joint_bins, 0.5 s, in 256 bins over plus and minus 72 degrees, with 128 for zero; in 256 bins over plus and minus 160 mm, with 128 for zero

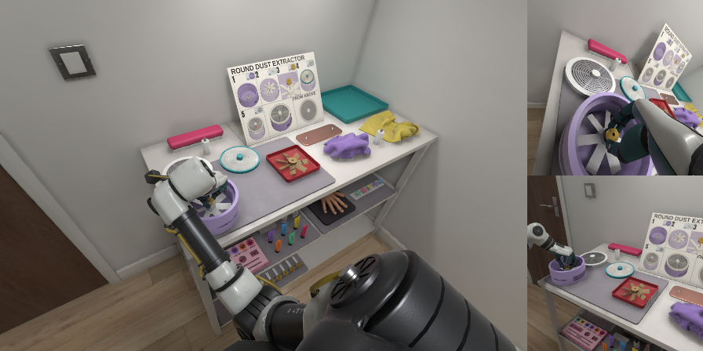R joints 22 1 102 -27 -95 42, 498 -313 865, 0 0 -100, 63 -78 0, 16, tips 14 31 124, 24 62 125, 5 63 125, -10 43 56, -22 42 51. Torso joints 321. Base. Head -47 42. Camera 75 -64 1425, 47 -54 -69, -73 -68 4

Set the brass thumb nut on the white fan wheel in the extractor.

120 143 143 167 137 92 72 126 111 132 130 139 130 128 139 131 128 128 128 128 128 128 128 128 128 128 128 128
